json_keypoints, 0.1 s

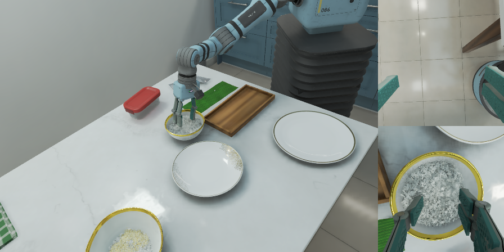R 395 -621 833, 15 -17 -97, 57 -79 22, 56. L 543 220 851, 22 -21 -95, -74 -67 -2, 120. Camera 1148 -535 1445, -75 -8 -65, 0 99 -12
{"right": {"points": [377.8, -601.4, 950.2, 373.6, -591.4, 824.8, 417.2, -651.4, 841.6]}, "left": {"points": [516.2, 245.9, 965.3, 491.1, 173.3, 849.6, 594.8, 267.4, 852.8]}}

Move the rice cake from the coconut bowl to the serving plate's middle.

{"right": {"points": [381.5, -600.4, 947.0, 381.9, -588.8, 822.1, 414.5, -652.3, 837.7]}, "left": {"points": [516.2, 246.2, 965.4, 491.1, 173.6, 849.6, 594.8, 267.6, 852.8]}}
